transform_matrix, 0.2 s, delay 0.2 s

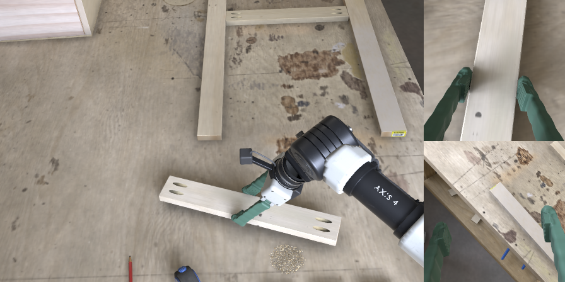R 422 3 293, 23 64 -73, 91 11 39, 124. L 623 650 44, 49 23 -84, 43 -90 1, 62. Camera 177 1112 920, 53 -45 -72, -70 -71 -7
right matrix: -0.329 0.915 0.234 0.422 0.760 0.110 0.640 0.003 0.560 0.388 -0.732 0.293; gripper: 0.124
left matrix: 0.757 0.430 0.493 0.623 0.364 -0.903 0.228 0.650 0.543 0.007 -0.840 0.044; gripper: 0.062

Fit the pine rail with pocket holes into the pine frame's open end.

right matrix: -0.329 0.915 0.234 0.422 0.760 0.110 0.641 0.003 0.561 0.388 -0.731 0.293
left matrix: 0.737 0.471 0.485 0.639 0.399 -0.882 0.251 0.596 0.546 0.008 -0.838 0.076; gripper: 0.050
